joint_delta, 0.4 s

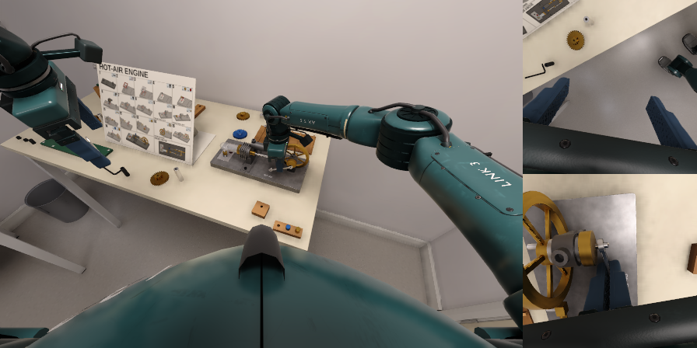R joints 80 5 -102 51 -91 80 -30, 554 -62 61, -6 -10 -99, -97 23 4, 3. L joints 79 70 -55 121 -88 106 -11, 393 309 314, 17 -1 -99, -86 -49 -14, 95. Torso joints 457. Base. Head 0 50. Camera 106 0 560, 64 0 -77, 0 -100 0

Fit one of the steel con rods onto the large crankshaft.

R492605544630506402515497 B500500500
